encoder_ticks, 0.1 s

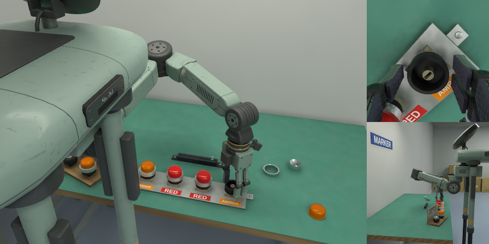R joints 8 106 93 123 78 78 -81, 367 -378 42, 0 0 -100, -74 -67 0, 61. Torso joints 605. Base. Camera -377 -400 716, 83 20 -52, 24 -97 1
2138,3257,3111,3446,2931,2940,1125,61,605,0,0,2048

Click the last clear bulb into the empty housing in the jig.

2132,3270,3087,3442,2907,2954,1131,61,605,0,0,2048
